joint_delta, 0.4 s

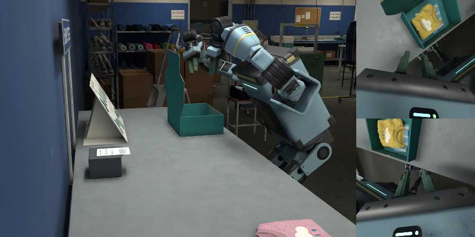R joints 136 65 -63 110 127 -101 37, 411 -265 262, 0 45 -89, 38 -83 -42, 30. L joints 151 51 -74 97 -55 105 15, 453 228 313, 3 -34 -94, -71 -67 22, 29. Torso joints 307. Base. Camera 965 1810 515, -21 -95 -24, -98 22 0

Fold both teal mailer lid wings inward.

R530409497388471452328500 L480444510387474531341500 B500500500
